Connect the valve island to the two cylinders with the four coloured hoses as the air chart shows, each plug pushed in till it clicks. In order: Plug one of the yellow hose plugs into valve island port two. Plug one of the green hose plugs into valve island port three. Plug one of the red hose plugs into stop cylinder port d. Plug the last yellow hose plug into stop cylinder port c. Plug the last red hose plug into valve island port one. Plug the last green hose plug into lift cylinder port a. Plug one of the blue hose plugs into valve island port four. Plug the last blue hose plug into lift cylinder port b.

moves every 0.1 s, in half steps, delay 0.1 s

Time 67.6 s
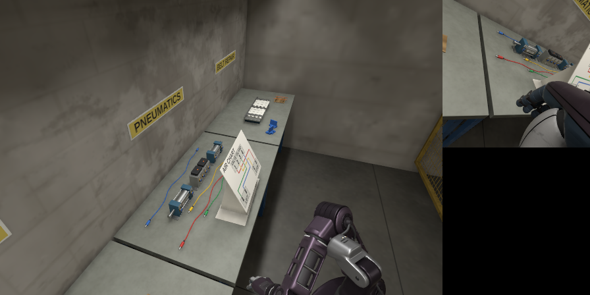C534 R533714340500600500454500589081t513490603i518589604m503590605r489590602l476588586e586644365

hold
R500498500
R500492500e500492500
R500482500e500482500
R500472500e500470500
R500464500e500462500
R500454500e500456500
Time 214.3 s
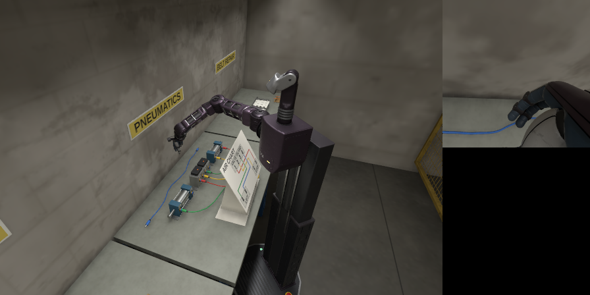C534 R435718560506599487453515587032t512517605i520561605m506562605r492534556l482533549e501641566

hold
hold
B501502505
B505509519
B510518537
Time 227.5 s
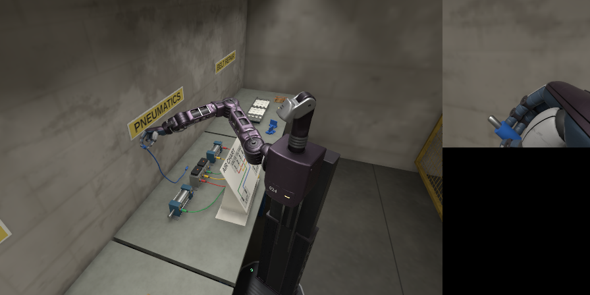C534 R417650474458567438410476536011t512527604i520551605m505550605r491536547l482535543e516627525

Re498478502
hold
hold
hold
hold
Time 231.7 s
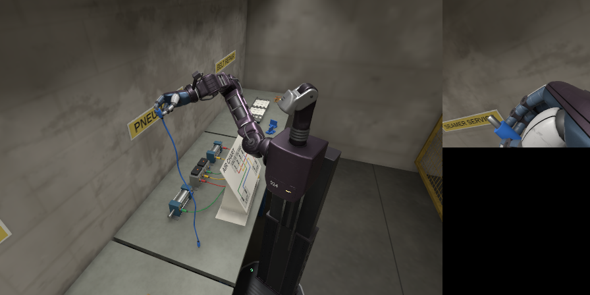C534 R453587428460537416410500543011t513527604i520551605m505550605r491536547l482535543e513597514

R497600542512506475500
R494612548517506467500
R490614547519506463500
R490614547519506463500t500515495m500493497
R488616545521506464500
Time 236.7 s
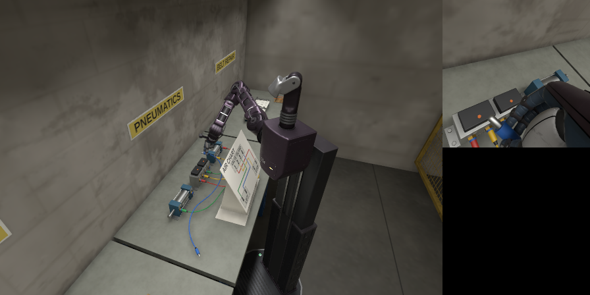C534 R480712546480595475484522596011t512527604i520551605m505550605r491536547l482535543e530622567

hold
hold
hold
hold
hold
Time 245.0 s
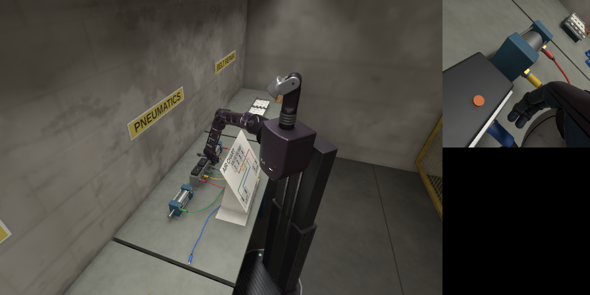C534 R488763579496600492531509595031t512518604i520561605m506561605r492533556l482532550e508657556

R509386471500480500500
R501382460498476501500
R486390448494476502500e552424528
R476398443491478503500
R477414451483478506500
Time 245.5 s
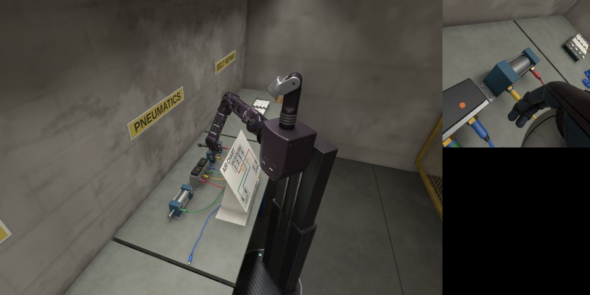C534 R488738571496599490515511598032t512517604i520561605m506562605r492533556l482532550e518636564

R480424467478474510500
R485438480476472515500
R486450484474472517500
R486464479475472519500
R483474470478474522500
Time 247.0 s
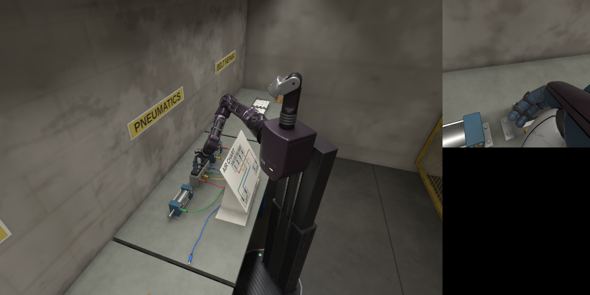C534 R465728524476590464457523587032t512517604i520561605m506562605r492533556l482532550e515639563

R447538421520484491500
R458530440516486492500
R476516466e465518468
R491506486504496499500
R501500497
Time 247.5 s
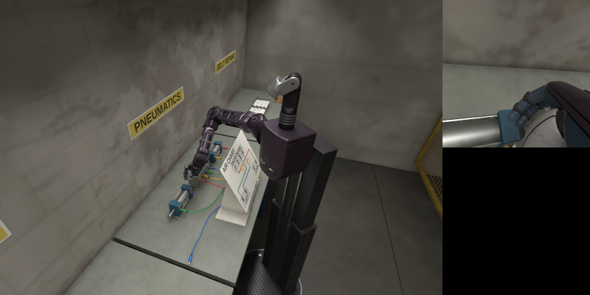C534 R455735510485595474449515585032t512517604i520561605m506562605r492533556l482532550e498652550

hold
hold
hold
B500500501
B500502508
B500505522
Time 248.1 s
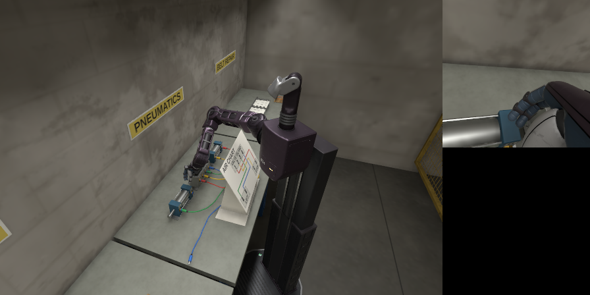C534 R455736509485595474449515585032t512517604i520561605m506562605r492533556l482532550e497652550

B499509538
B499512552
B499515563
B499517571
B498518575
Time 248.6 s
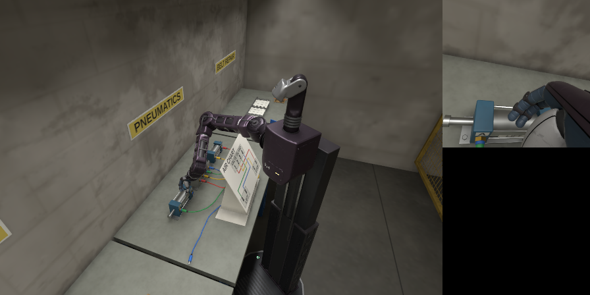C534 R452735483489595471435515575032t512517604i520561605m506562605r492533556l482532550e488652533

B498518575
B499517571
B499514562
B499511551
B499509537
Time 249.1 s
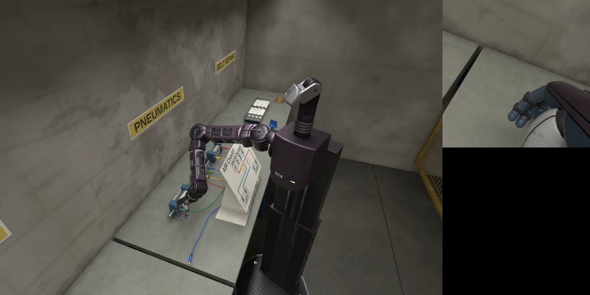C534 R456735443497595470419515557032t512517604i520561605m506562605r492533556l482532550e479652500

B500505521
hold
hold
hold
B500500501 E491498
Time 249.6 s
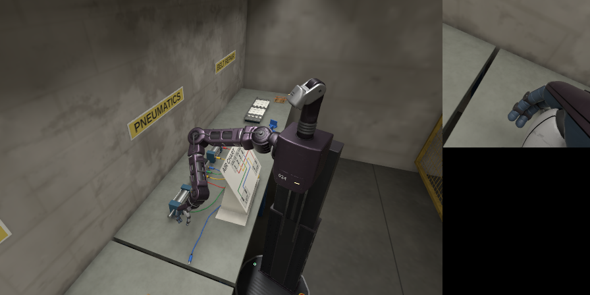C534 R457736436498595470416515552032t512517604i520561605m506562605r492533556l482532550e478652491

E469493
E442486
E425482
E429484
hold
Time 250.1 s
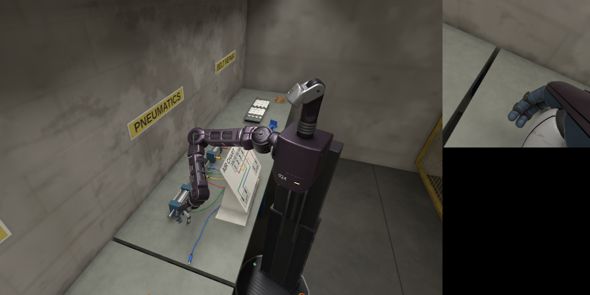C534 R458735435498595470416515552032t512517604i520561605m506562605r492533556l482532550e477652490

hold
hold
hold
hold
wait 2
R497510478506494501500
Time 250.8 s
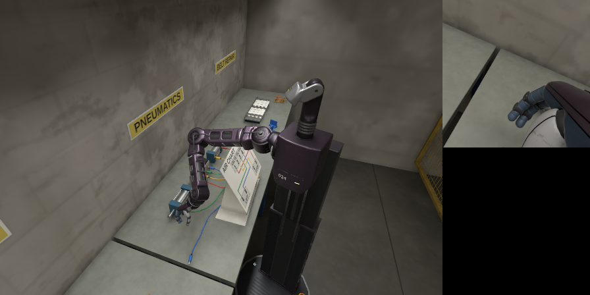C534 R458736435498595470416515552032t512517604i520561605m506562605r492533556l482532550e477652490

R494524452514488499500
R491542426522480497500
R492554414528476498500
R502564420531470500500
R515570434527468503500
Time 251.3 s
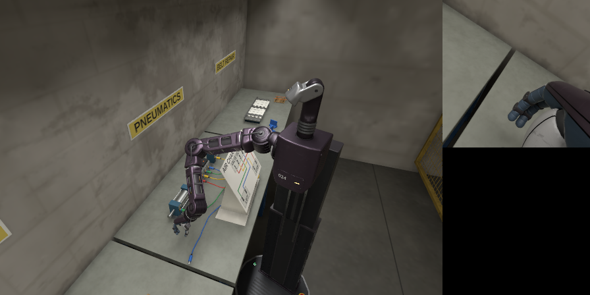C534 R456744423503599484410509543032t512517604i520561605m506562605r492533556l482532550e475658477

R533580461522466506500
R547588482516466507500
R545584499509472506500
R532570506505480505500
R515542505
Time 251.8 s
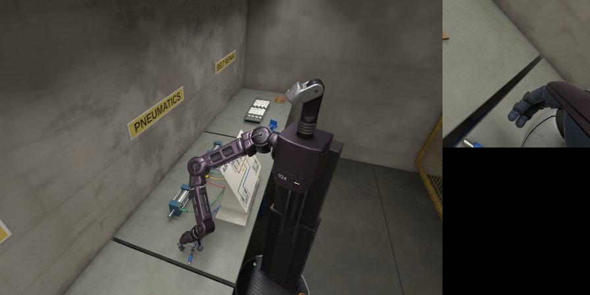C534 R463763416501600500402501520032t512517604i520561605m506562605r492533556l482532550e479671460

hold
R502502500
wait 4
R502498502
hold
hold
hold
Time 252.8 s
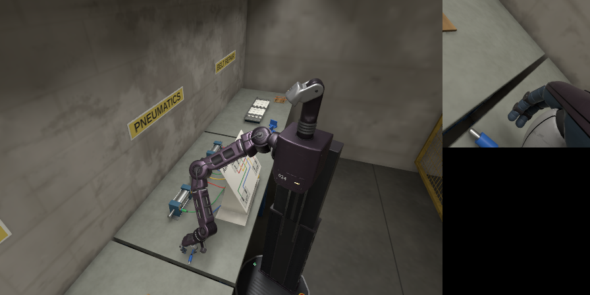C534 R464767417500600500401500517032t512517604i520561605m506562605r492533556l482532550e481674459

R502526500
R502554498
R504566497
R504554497
R502538500
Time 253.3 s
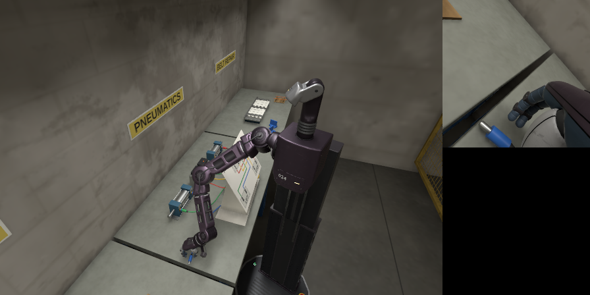C534 R464776417501600500401501517032t512517604i520561605m506562605r492533556l482532550e484679456

R502526502
R502512500
hold
Rt500500501
hold
Ri500501501m499500501
Rt500505500i500496500m500496500
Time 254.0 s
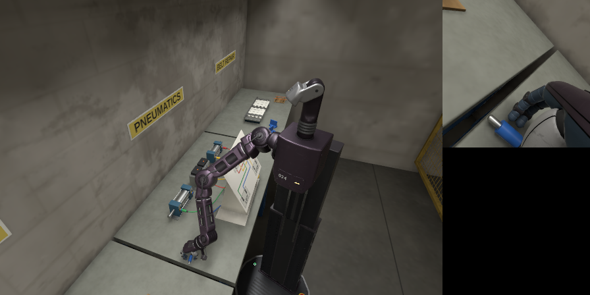C534 R464780416500600500401500517032t512517605i520561605m506562605r492533556l482532550e487683453

hold
Rt500506500i500494500m500495500
Rt500505500i500495500m500495500
Rt500505500i500495500m500495500
Rt500506500i500494500m500495500
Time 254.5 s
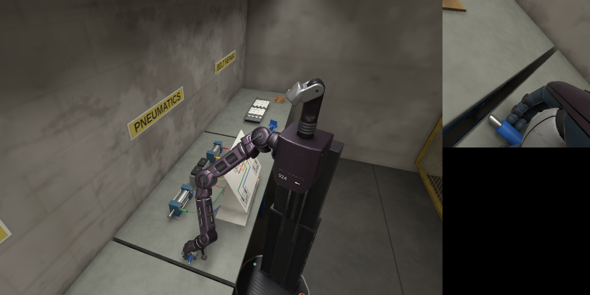C534 R464780416501600500401501517022t512521605i520556605m505556605r492533556l482532550e487683454

Rt500506499i500495500m500495500
Rt501508499i500495500m500495500
Rt501508499i500494500m500495500
Rt501502500i500499500m500497500
Rt501507498i500497499m500498499r500500499
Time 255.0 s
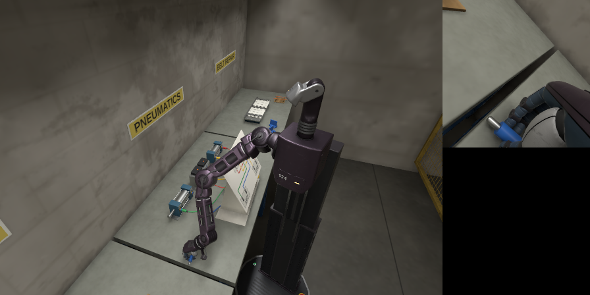C534 R464780416500600500401500517013t512524605i520549606m506549606r492533556l482532550e487683454

Rt501513496i499496498m499496498r500500498l500500498
Rt502518494i499493497m499494496r500500497
Rt501516495l501500498
R502498502t501516495i499491497m500492497r500500498l501500498
R504492501r500500498
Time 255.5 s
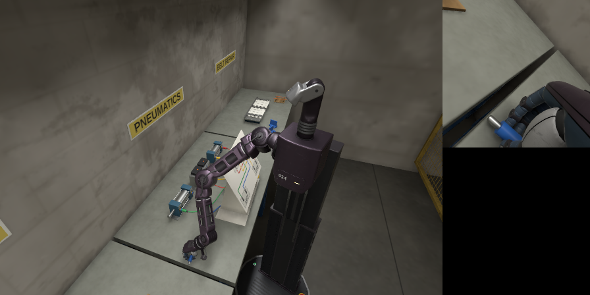C534 R464780416500600500401500517011t512526604i520549605m505549605r492533553l483533548e487683454

R502476500
R502458500i498492497r500500498l500500498
R502456500
R502472500m499492496r500500498l500500498
hold
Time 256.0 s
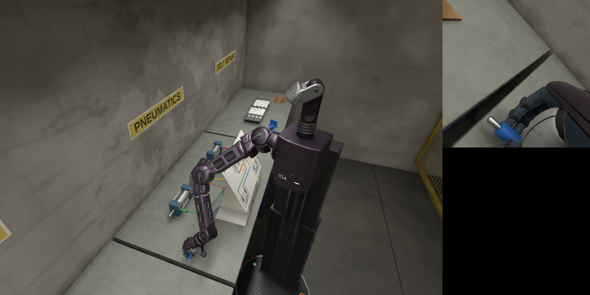C534 R464774417500600500401500517011t512525605i520549605m506549606r492533550l482533545e484679456

hold
Rt502517495r500501499l500501499
R502498500
hold
R503484504500504500500
R502462510500508498500r500501499l500501499e482472514
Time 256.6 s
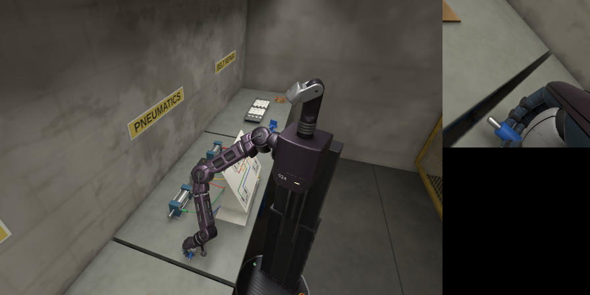C534 R464773417500600500401500517011t512525605i520549605m506549605r492534549l482534544e483678457

R499438527499516494500
R496422552499526486500
R489418568500534480500
R486424572501538477500r499501499l500501500
R479432566501538477500
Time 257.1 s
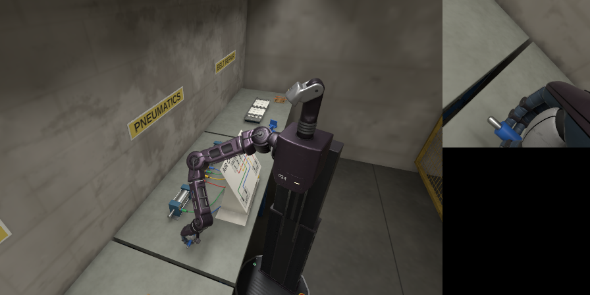C534 R463758426509600498407509534011t512525605i520549605m506549605r492535548l482535543e477668466

R475440558504538479500
R471444557504540481500
R474448563503542483500
R483450575500544488500
R494452591496544493500
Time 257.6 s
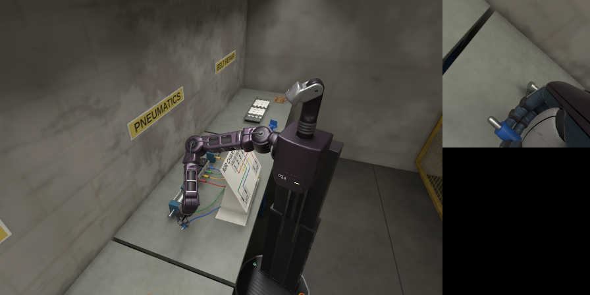C534 R458744441523597494425522562011t512525605i520549605m506549605r491536547l481535543e475656480

R506456607495542497500
R516462617494542499500
R522468624492544502500
R526472625492544502500
R528480625494544501500
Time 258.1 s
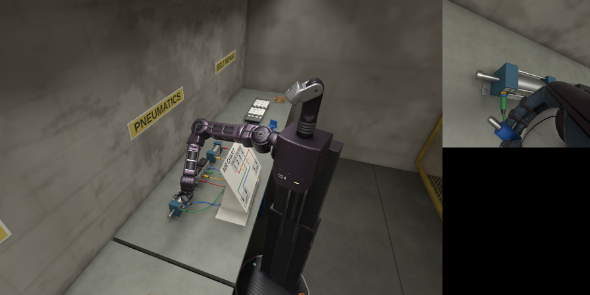C534 R460735466520596481451527583011t512525605i520549605m506549605r491536547l481535543e481645501

R531490620494544501500
R530502614496544503500e542464557
R530514606500544502500
R529526592504544501500
R527538582510544498500
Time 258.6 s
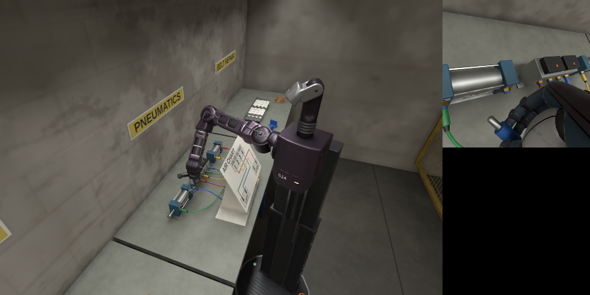C534 R466735493510595472482529594011t512525605i520549605m506549605r491536547l481535543e492635516

R524552568512542498500t503517494r500501500
R522562559514542499500
R520574549518542500500
R516584540520540500500
R508598531518538498500
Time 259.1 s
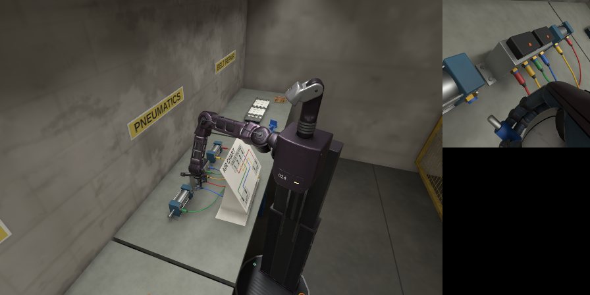C534 R471749509502598480516519597011t513526605i520549605m506549605r491536547l482535543e489639513

R501608526516534499500
R493592518512526500500
R486554511508514500500
R485516505
hold
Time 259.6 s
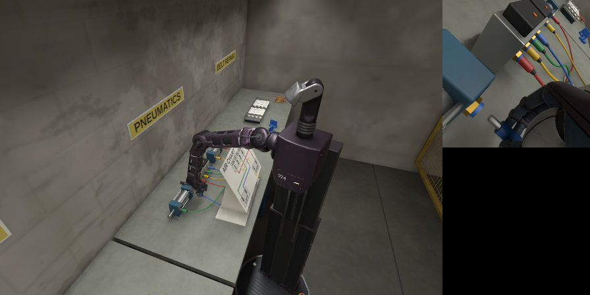C534 R470769514500599489537510592011t513526604i520549605m506549605r491536547l482535543e483659497

hold
hold
hold
R500496498500496500500
R498496498500494500500
R494496499500494500500
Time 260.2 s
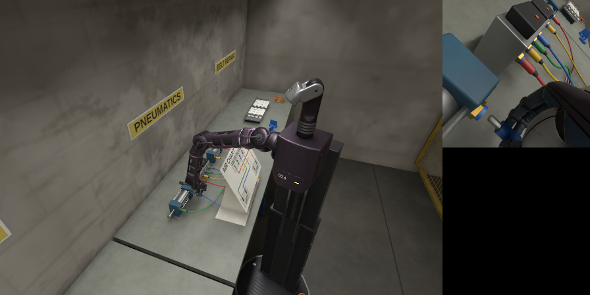C534 R469769515500599490536510593011t513526605i520549605m506549605r491536547l482535543e482659497

R492498500
R490498500
R492498502
R492498502
R492498502
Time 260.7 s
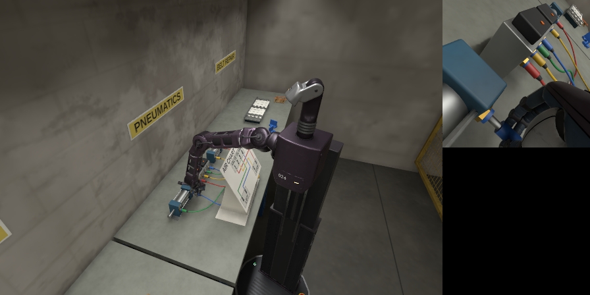C534 R467769515500599490534510594011t513526605i520549605m506549605r491536547l482535543e482660497

R496498501
hold
hold
R494498499t503521493i498490496m499490495
R490498500t505534483i496483492m499484490r500499501l501499501
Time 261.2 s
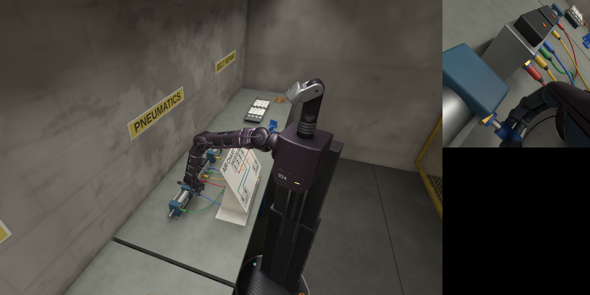C534 R466768516500599490534510594011t512526604i520549605m506549605r491536547l482535543e482660496

R485498499t508543473i495477488m498478486
R484498499t509543472r500500499
R482498502r500501499l500500499
R482500500t508542473
R478498501m498478486
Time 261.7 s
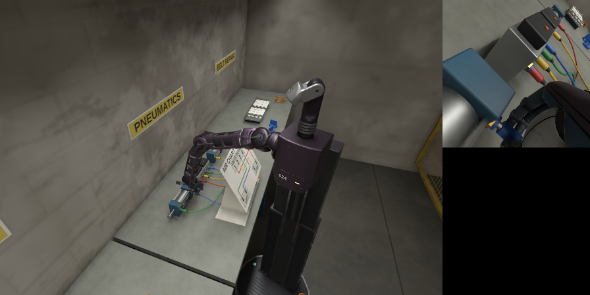C534 R464768516501599490534510594009t512527604i519549605m505549605r491536547l482535543e483661496

R473498499
R471498500m498479487
R467498499
R469498498
R467496499
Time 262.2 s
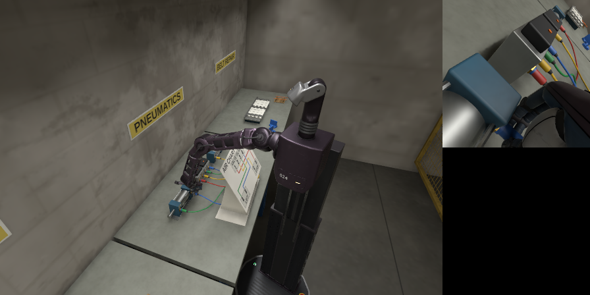C534 R462769516501599490534509594009t510528604i520549605m506549605r491536547l482535543e483663494

R469496498
hold
hold
R483496497
R495496497
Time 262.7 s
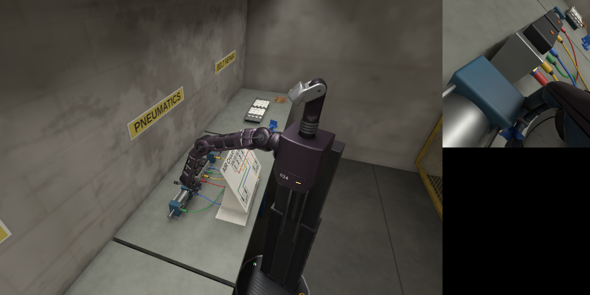C534 R461769516502599490535509593009t507528603i520550606m506550606r491536547l482535543e483664494

R505496497
R512496498
R511496496
R509496496
Rt509541473
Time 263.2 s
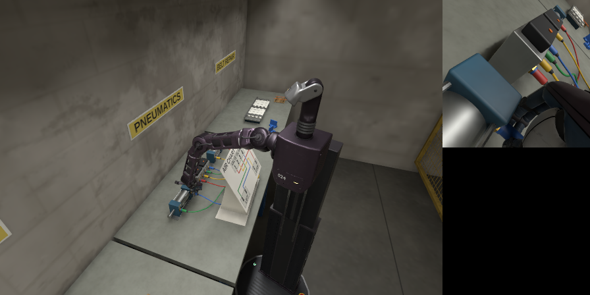C534 R462769516500599490534510594009t510528604i520549606m506549605r491536547l482535543e482661496

hold
hold
Rt503524490i497488495m498488494
Rt500499500i500499500m500499500
Rt500498500i500502500m500502500
Rt500496500i500504500m501504500
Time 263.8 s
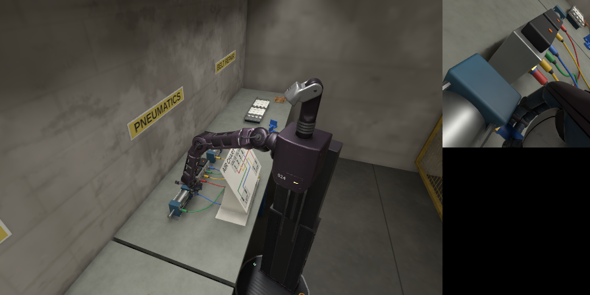C534 R462769516500599490534510594011t510527604i520550606m506550606r491536547l482535543e482661496

Rt500494499i500508499m500508499r500500501l500500501
Rt501494500i500507499r500500503l500499504
Rt502497501i500504500m499504500r500499504
Rt502500501i499501500r500498506l500499502
Rl501499503
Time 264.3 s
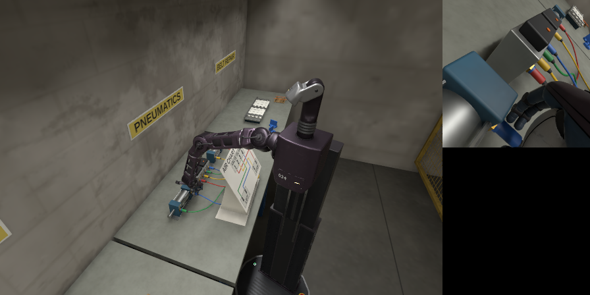C534 R463769516500599490534510594026t511520604i521558605m506558605r492536550l482534546e483661496

hold
Rr500500502l501499502
Rl500500502
hold
R502496498t500494500i500506500m500506500e497498495
R505478497t500492500i500508500m500507500
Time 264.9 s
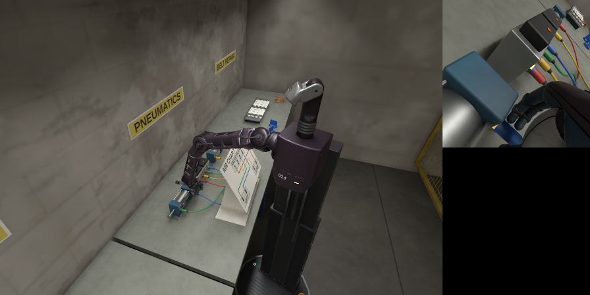C534 R463769516500599490534510594025t513521605i520558605m506558605r492534555l482533550e483661496

R511454494
R518422490498496500500m500503500
R525400483494490501500t500499500
R527388472489484504500
R523388465485478507500
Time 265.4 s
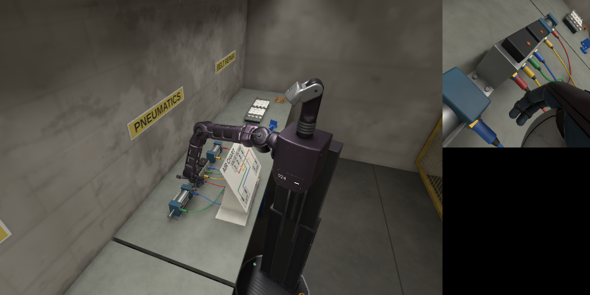C534 R466754514500599488530512595040t512513605i520566605m506565606r492534555l482533550e484648504

R517400456480476510500
R512418449474478514500
R510462451469490519500
R509508455469504519500
R508544449477508517500
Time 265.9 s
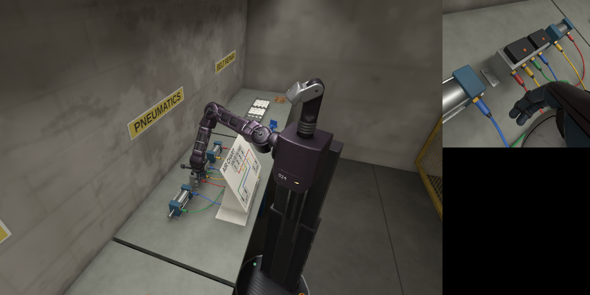C534 R469736504491595469514532594040t512513605i520566605m506565606r492534555l482533550e496632520

R503554434490504510500
R490542410507498503500
R475524391524494495500
R465508379533492491500
R462502375536490488500e436560387
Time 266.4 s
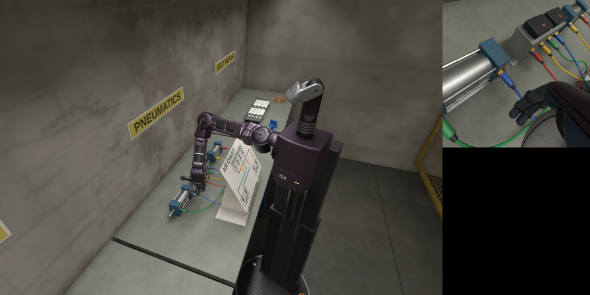C534 R467745485487595470514531594040t512513605i520566605m506565606r492534555l482533550e488640511

R461494379538490486500e441550373
R462484383536490486500e450538365
R470474404530492488500e464516385
R480468431521494492500e472490404
R489476466512496498500e484482444
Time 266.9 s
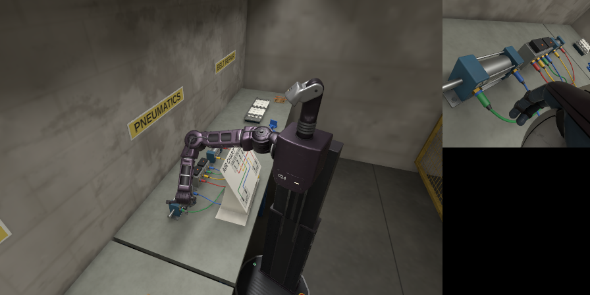C534 R458743461499600496508504600040t512513605i520566605m506565606r492534555l482533550e475651483

R496486489
hold
hold
hold
hold
